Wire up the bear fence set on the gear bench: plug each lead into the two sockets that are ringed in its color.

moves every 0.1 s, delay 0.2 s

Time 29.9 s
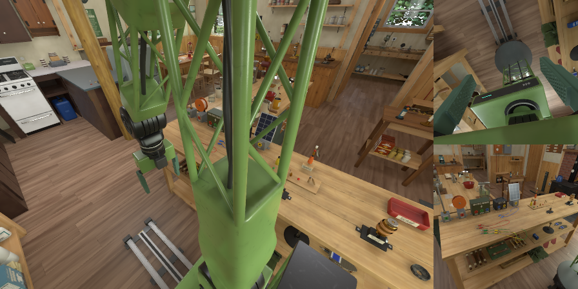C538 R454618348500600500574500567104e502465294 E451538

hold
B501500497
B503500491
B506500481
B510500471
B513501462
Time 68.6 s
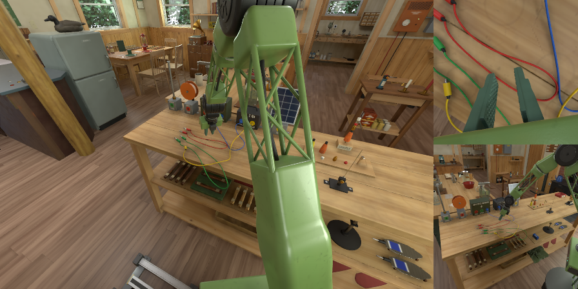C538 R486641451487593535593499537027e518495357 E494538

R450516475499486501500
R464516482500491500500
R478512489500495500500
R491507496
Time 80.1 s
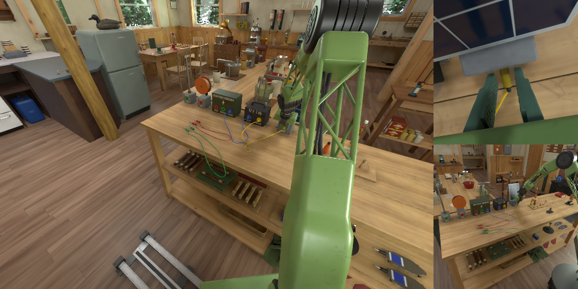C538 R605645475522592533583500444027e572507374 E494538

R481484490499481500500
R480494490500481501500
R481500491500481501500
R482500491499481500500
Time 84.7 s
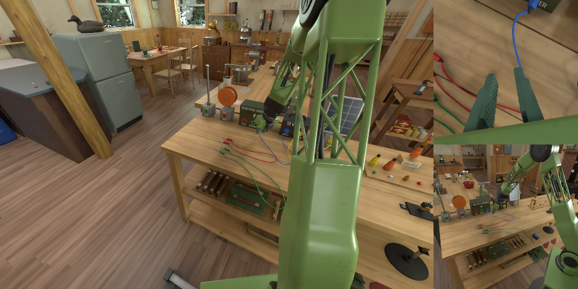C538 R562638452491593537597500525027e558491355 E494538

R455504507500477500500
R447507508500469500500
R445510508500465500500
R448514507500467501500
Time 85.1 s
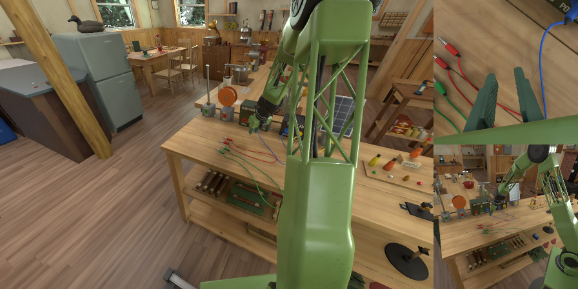C538 R548640454483593534589500545027e553493358 E494538

R454516505500472501500
R467516504500482500500
R479512502500490500500
R491506501
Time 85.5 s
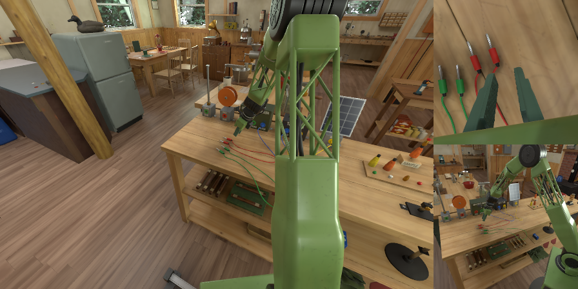C538 R526645457470593522558500581027e546499367 E494538

R498502501500499501500
hold
hold
R497505501500501500497
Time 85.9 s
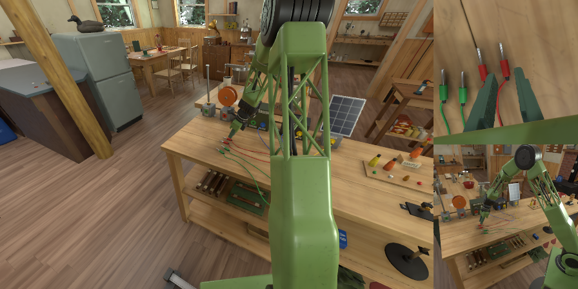C538 R521649458468593519551500586027e543502371 E494538

R495511502
R494517503500501500500
R495519503500502500500
R497516502
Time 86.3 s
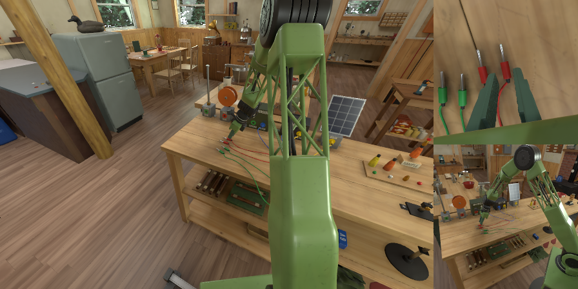C538 R520650458468593519551500586024e542503372 E494538

R499510501500500500493
R500504500
hold
hold
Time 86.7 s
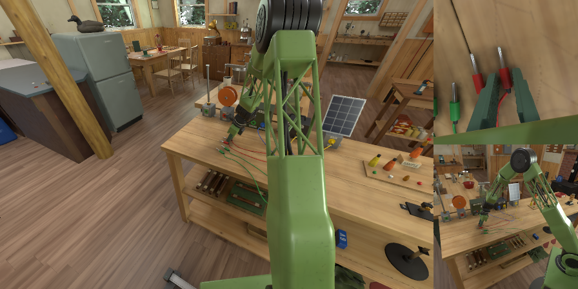C538 R518657459468593520553500585017e541506376 E494538

R500502500500500500492
R500502500500500500492
R500502500500500500493
R500502501500500500493
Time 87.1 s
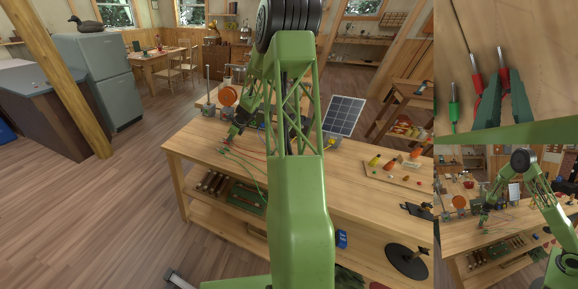C538 R518657459468593520553500585014e541507377 E494538

R500501501500500500494
R500496501
R500490500500502500500
R501480501500509500500
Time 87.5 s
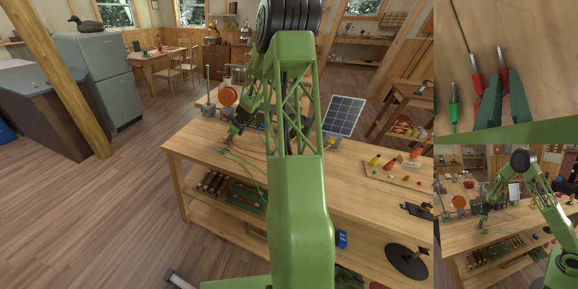C538 R518657459468593520553500585012e541507377 E494538

R503474504500516500500
R506476508500521500500
R509482512500524500500
R510486514500524500500
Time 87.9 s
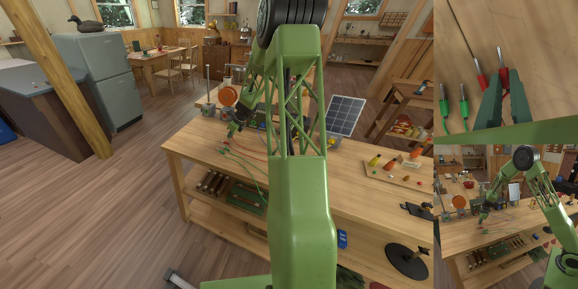C538 R519650460471593524563500578013e541502371 E494538

R511490514500522499500
R511496514500521499500
R510499514500521500500
R510500512500520500500
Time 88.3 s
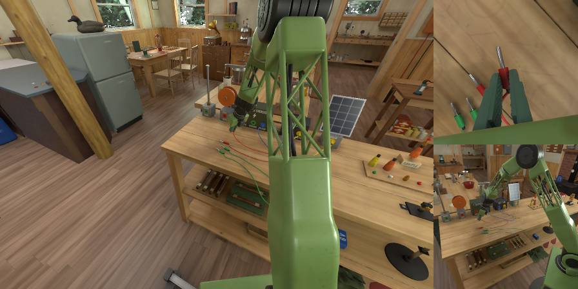C538 R523643466481593532586500552013e540499368 E494538

R510501512500518500500
R510501512501518500500
R510501511500518500500
R509501510500518500500
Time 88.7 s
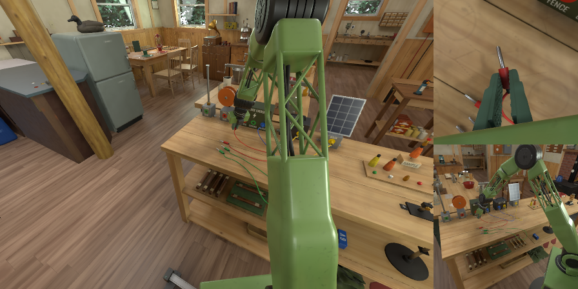C538 R528643471491593536597500525013e539501369 E494538

R510502511500519500500
R511502512500519500500
R511504513500519499500
R512506515500521499500
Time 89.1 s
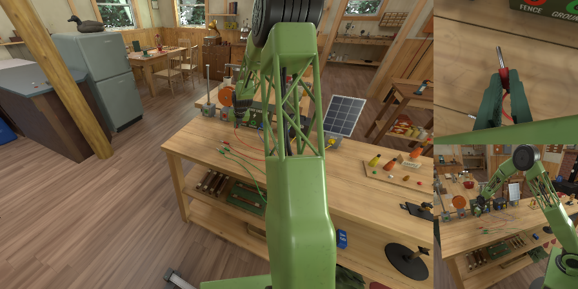C538 R532644476501593537600500498013e538503372 E494538

R514507517500523500500
R514507516501520500500
R510506512501513500500
R505504507500507500500
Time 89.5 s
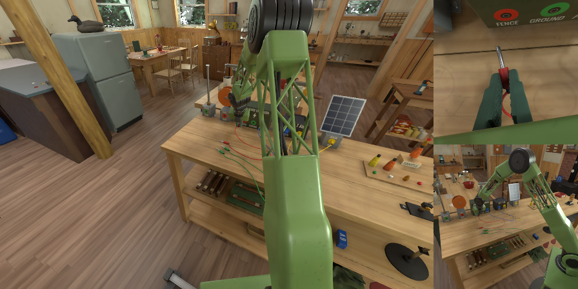C538 R537646482512593535594500467013e536507377 E494538

R502502502500503500500
hold
hold
R500500501
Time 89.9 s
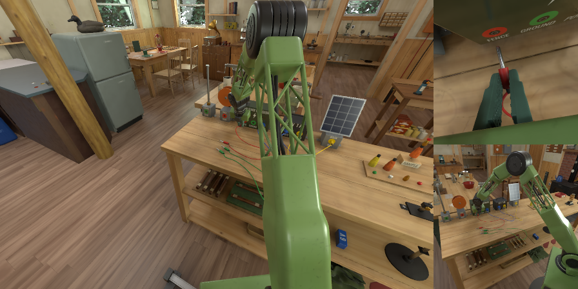C538 R540648486517593533589500455013e536510380 E494538

R502500504
R504499508
R505500510
R505500510
